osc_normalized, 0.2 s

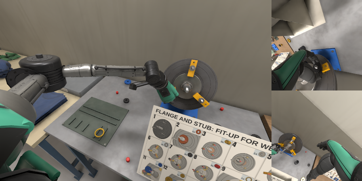R 473 -150 594, 0 0 -100, 100 0 0, 96, tips 15 -12 123, 21 106 124, 4 106 125, -13 107 122, -28 104 102. L 552 91 178, 87 1 -49, 39 61 69, 32, tips 17 -24 124, 23 -70 125, 6 -71 125, -10 -40 62, -21 -39 56. Base. Head 26 39. Camera 88 38 569, 68 33 -65, 43 -90 -1

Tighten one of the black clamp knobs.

[0.000, 0.000, 0.000, 0.000, 0.000, 0.000, -1.00, 0.000, 0.000, 0.000, 0.000, 0.000, 0.000, 0.000, 0.000, 0.000, 0.000, 0.000, 0.000, 0.000, 0.000, 0.000, -0.003, -0.001, 0.005, 0.500, 0.004, -0.291, 0.65, 0.001, -0.031, -0.012, -0.001, 0.013, -0.001, -0.006, 0.013, -0.006, 0.001, 0.001, -0.011, -0.003, 0.000, -0.010, 0.000, 0.000, 0.000, 0.000, 0.000]
